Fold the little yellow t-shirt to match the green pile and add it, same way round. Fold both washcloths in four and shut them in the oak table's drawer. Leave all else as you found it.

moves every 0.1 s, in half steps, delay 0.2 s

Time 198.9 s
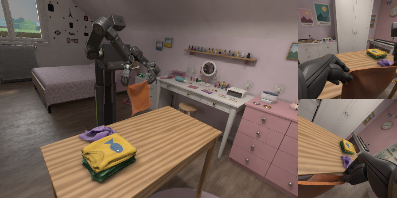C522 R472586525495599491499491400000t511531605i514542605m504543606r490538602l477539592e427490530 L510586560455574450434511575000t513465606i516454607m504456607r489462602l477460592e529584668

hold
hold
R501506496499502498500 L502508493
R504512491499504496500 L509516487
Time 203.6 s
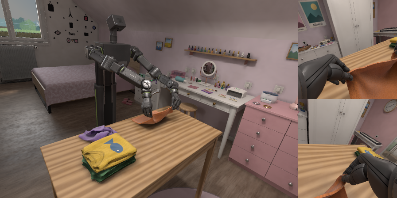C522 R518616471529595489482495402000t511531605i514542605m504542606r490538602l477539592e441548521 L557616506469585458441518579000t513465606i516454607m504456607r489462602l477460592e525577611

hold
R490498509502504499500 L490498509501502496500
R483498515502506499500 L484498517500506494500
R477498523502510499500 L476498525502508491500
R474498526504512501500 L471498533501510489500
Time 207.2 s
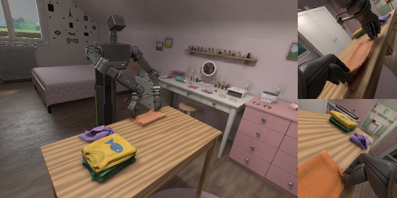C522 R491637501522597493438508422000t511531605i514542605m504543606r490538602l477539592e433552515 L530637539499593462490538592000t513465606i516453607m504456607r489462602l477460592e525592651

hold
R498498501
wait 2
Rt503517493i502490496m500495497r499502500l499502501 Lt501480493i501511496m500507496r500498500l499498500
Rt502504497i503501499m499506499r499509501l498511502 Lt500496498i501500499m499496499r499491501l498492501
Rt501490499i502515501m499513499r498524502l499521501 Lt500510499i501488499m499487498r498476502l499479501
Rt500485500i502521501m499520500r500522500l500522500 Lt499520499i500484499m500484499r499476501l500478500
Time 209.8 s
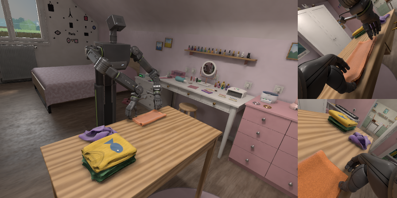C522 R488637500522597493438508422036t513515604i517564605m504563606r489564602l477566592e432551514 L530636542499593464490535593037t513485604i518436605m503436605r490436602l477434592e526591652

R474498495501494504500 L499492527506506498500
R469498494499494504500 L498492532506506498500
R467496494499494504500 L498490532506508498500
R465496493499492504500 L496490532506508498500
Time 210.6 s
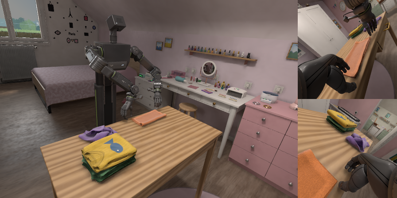C522 R479637499518598494443506418036t513515604i517564605m504563606r489564602l477566592e426549511 L530633550498595470496530595037t513485604i518436605m503436605r490436602l477434592e530586659

R466474497492474510500 L480472510512526497500
R466466499492472510500 L477466508514526496500
R465458499492470510500 L475460507514528496500
R463450500493470512500 L474454503513528494500
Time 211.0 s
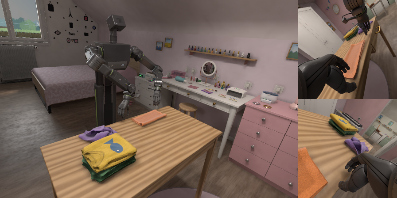C522 R474634498514599493453500412036t512515604i517564605m504563606r489564602l477566592e422545509 L527630552496597475508525596037t513485604i518436605m503436605r490436602l477434592e534581659

R463444502493470512500i500499500 L469448502513528494500
R464440504493472512500e468446490 L466446499511528495500
R468448503494476510500 L472452497510524497500
R478464504 L481468499
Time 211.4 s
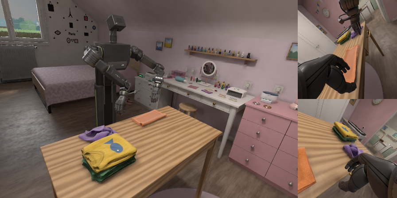C522 R469626498509599491468494405036t512515604i517564605m504563606r489564602l477566592e417538506 L523623553496598483523518596037t513485604i518436605m503436605r490436602l477434592e537576656

L490484501504508499500
L496494501
hold
hold
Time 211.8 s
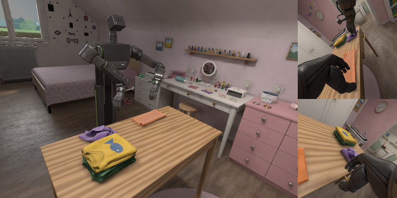C522 R465621498507599490476491403036t512515604i517563605m504563606r489564602l477566592e413532505 L521618552496599486531514594037t513485604i518436605m503436605r490436602l477434592e539573653

B500499500
B505493500
B512481500
B521468500
B527457501
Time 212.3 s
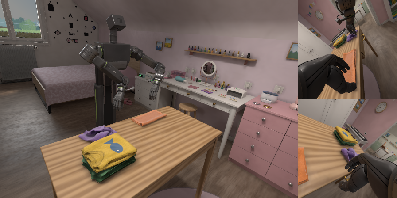C522 R465621498506599489476491403036t512515604i517563605m504563606r489564602l477566592e413532504 L520618552496599486532514594037t513485604i518436605m503436605r490436602l477434592e539573652

B532451501
R497500497 B532449501
B530453500
B525460500
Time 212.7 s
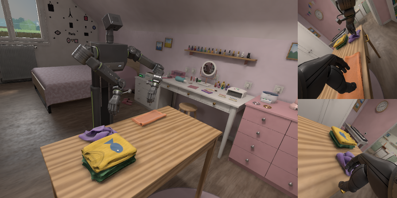C522 R460621479506599490477492403036t512515604i517563605m504563606r489564602l477566592e408532486 L515618533496599487531514594037t513485604i518436605m503436605r490436602l477434592e533573634

B518472500
B509485500
hold
hold
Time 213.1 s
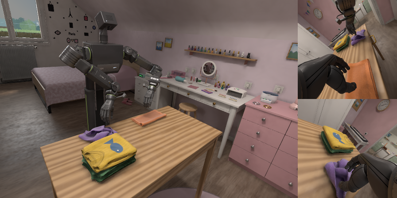C522 R454621459507599490477492403036t512515604i517563605m504563606r489564602l477566592e402532467 L509618514496599487531513594037t513485604i518436605m503436605r490436602l477434592e528573615

hold
hold
hold
hold
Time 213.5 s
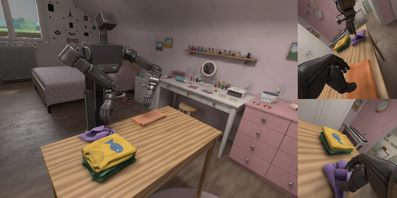C522 R454620460507599489477491403036t512515604i517563605m504563606r489564602l477566592e402532466 L510618514496599486531514594037t513485604i518436605m503436605r490436602l477434592e528573614

hold
hold
hold
hold
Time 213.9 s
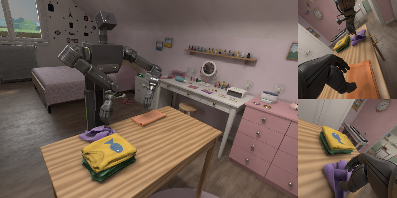C522 R454621459506599490477492403036t512515604i517563605m504563606r489564602l477566592e402532466 L509618513496599487531514594037t513485604i518436605m503436605r490436602l477434592e528573614

hold
L494500491502506499500t500502500i500499500m500498500r500498500l500498500
L487500481503514497500
L480504470507522496500
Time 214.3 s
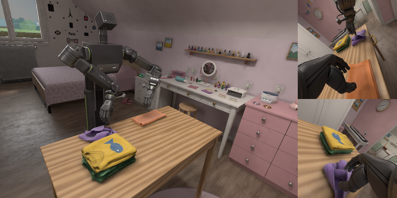C522 R454621459506599490477491403036t512515604i517563605m504563606r489564602l477566592e402532466 L509618513496599487531514594037t513485604i518436605m503436605r490436602l477434592e528573614

L476510463509528494500
L474516457511532493500
L473524453511534493500
L473530453511536493500
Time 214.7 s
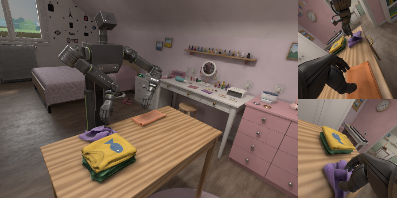C522 R454621459506599490477491403036t512515604i517563605m504563606r489564602l477566592e402532466 L507619509497600491542510590040t513487604i518435605m503434605r490434602l477432592e527574608

L473536453511538493500
L473540455511538493500
L476544459511536493500
L479548462509530494500
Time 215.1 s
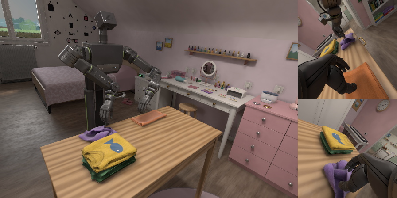C522 R454621459506599490477491403036t512515604i517563605m504563606r489564602l477566592e402532466 L503625501499600497560503580040t513487604i518435605m503434605r490434602l477432592e525575595

L483554467507522494500
L487554475505516495500
L488550480503512495500
L492534488
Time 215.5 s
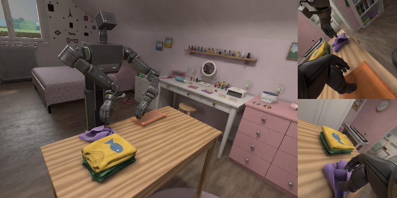C522 R454621459506599490477491403036t512515604i517563605m504563606r489564602l477566592e402532466 L500633495502600502572497570040t513487604i518435605m503434605r490434602l477432592e520577583

L497518495501504498500
hold
hold
hold
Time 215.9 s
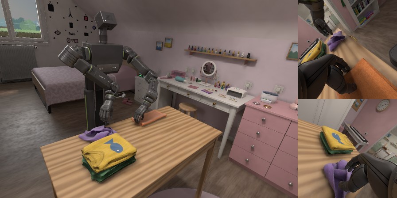C522 R454621459507599490477491403036t512515604i517563605m504563606r489564602l477566592e402532466 L499638493504600504575495566040t513487604i518435605m503434605r490434602l477432592e516579578

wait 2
L496504501498500501500
L497510503
L497516503499500502500
L499516502499500502500
L499512502
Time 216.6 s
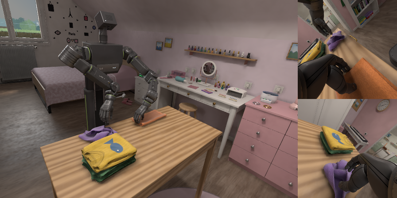C522 R454621459507599490477491403036t512515604i517563605m504563606r489564602l477566592e402532466 L499639493504600503575495566040t513487604i518435605m503434605r490434602l477432592e516579578

hold
hold
Lt500499501i500499501
hold
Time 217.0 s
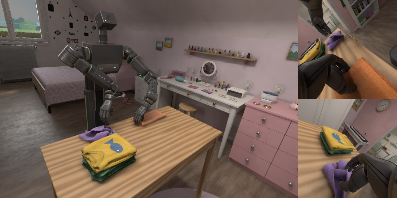C522 R454621459507599490477491403036t512515604i517563605m504563606r489564602l477566592e402532466 L499640493503600503575496566041t512488604i518435605m503434605r490434602l477432592e515580578

Lt501498501
L501506504t500495500i500506500m500504500r500505500l500504500
L503506505498500501500
L506506507i500506500m500504501r500505500l500504500
L506504509497500503500t500495500i500507500m500504501r500505500l500505500
L506504509t500495500i500506500m500505500r500505500
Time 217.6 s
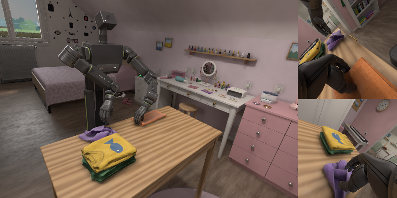C522 R454621459507599490477491403036t512515604i517563605m504563606r489564602l477566592e402532466 L499640493503600503575496566037t512487605i518438606m503437605r490438602l477435592e515580578

L506504509t500495500i500507500m500506500r500505500l500505500
L506506509499500502500t500495500i500507500m500506500r500505500l500505500
L506506509499500502500t500495500i500507500m500505500r500505500l500505500
Lt500495500i500507500m500506500r500505500l500505500
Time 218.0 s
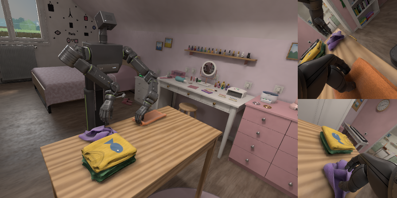C522 R454621459507599490477491403036t512515604i517563605m504563606r489564602l477566592e402532466 L500640494502600502575497566026t513483605i518445606m503442605r490443602l477440592e516580579

L504506507499500502500t500495500i500507499m500506499r500505500l500505500
Lt500495500i500508499m500506500r500505500l500505500
L502506506499500502500t500495500i500507499m500506500r500505500l500506500
L502506506t500494500i500506499m500505500r500506500l500506500
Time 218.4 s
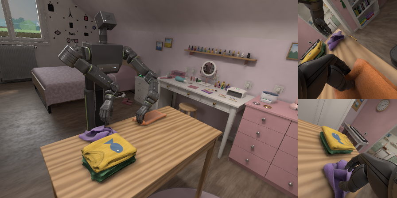C522 R454621459507599490477491403036t512515604i517563605m504563606r489564602l477566592e402532466 L501640495502600501575498566015t513479605i518452606m503449606r490449602l477446592e516581580

L502506506499500502500t500499500i500507498m500506499r500506500l500506500
Lm500507499r500506500l500506500
Lm500506499r500506500l500506500
Li499502499m500506499l501506500
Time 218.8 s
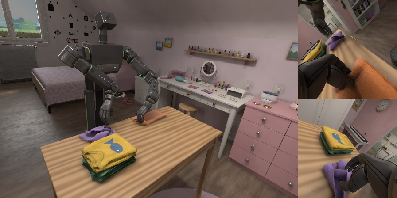C522 R454621459507599490477491403036t512515604i517563605m504563606r489564602l477566592e402532466 L501640495501600501575499566008t513477605i518457606m503454606r489456603l476453592e516581581

Lt500492499i499505498m501502499
Lt501485497i498508497m501503498
Lt502479494i498511495m501504497
Lt502479493
